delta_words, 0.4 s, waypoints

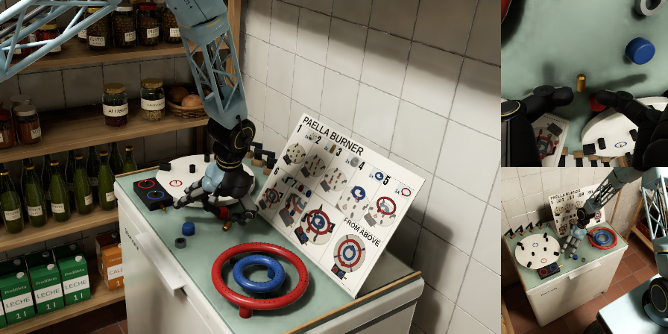R -27 718 1095, -3 98 21, -92 -11 37, 28, tips 0 -27 158, 30 125 157, 0 25 160, -30 125 157. Base. Camera 1623, 2 46 89, 100 -5 0

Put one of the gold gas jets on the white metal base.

R right 1 down 37 away 3 tipaway 0 open 1t500500500i500500500m500500500
